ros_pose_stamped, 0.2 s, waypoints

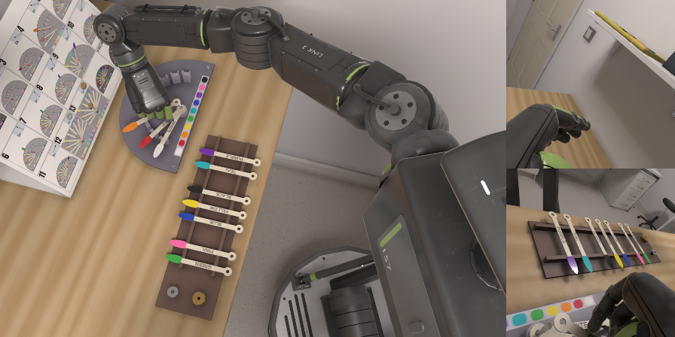R 423 -500 63, -1 0 -100, -30 95 0, 0, tips 17 35 106, 19 56 107, 7 45 62, -10 42 56, -22 42 51. L 491 130 412, 70 -62 -35, -65 -76 3, 96, tips 15 12 123, 21 -106 124, 4 -106 125, -13 -107 122, -28 -104 102. Base. Camera 309 59 1035, -6 -37 -93, -98 18 -1
right_pose: {position: {x: 0.4230, y: -0.5005, z: 0.0631}, orientation: {x: 0.153, y: -0.988, z: 0.000, w: 0.007}}
right_gripper: {position: 0.0002}
right_thumb: {thumb_x: 0.0171, thumb_y: 0.0353, thumb_z: 0.1063}
right_index: {index_x: 0.0186, index_y: 0.0561, index_z: 0.1074}
right_middle: {middle_x: 0.0068, middle_y: 0.0450, middle_z: 0.0624}
right_ring: {ring_x: -0.0101, ring_y: 0.0423, ring_z: 0.0561}
right_little: {little_x: -0.0218, little_y: 0.0417, little_z: 0.0511}
left_pose: {position: {x: 0.4915, y: 0.1295, z: 0.4119}, orientation: {x: 0.773, y: -0.276, z: 0.531, w: 0.211}}
left_gripper: {position: 0.0960}
left_thumb: {thumb_x: 0.0150, thumb_y: 0.0120, thumb_z: 0.1231}
left_index: {index_x: 0.0211, index_y: -0.1056, index_z: 0.1242}
left_middle: {middle_x: 0.0040, middle_y: -0.1062, middle_z: 0.1253}
left_ring: {ring_x: -0.0126, ring_y: -0.1069, ring_z: 0.1215}
left_little: {little_x: -0.0282, little_y: -0.1044, little_z: 0.1022}
base: {forward: 0.0000, left: 0.0000, turn_left: 0.000}

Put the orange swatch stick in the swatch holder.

right_pose: {position: {x: 0.4219, y: -0.5032, z: 0.0615}, orientation: {x: 0.149, y: -0.989, z: 0.000, w: 0.007}}
right_gripper: {position: 0.0000}
right_thumb: {thumb_x: 0.0183, thumb_y: 0.0434, thumb_z: 0.1021}
right_index: {index_x: 0.0198, index_y: 0.0492, index_z: 0.1033}
right_middle: {middle_x: 0.0068, middle_y: 0.0450, middle_z: 0.0623}
right_ring: {ring_x: -0.0102, ring_y: 0.0426, ring_z: 0.0558}
right_little: {little_x: -0.0214, little_y: 0.0413, little_z: 0.0514}
left_pose: {position: {x: 0.4913, y: 0.1294, z: 0.4120}, orientation: {x: 0.773, y: -0.276, z: 0.531, w: 0.211}}
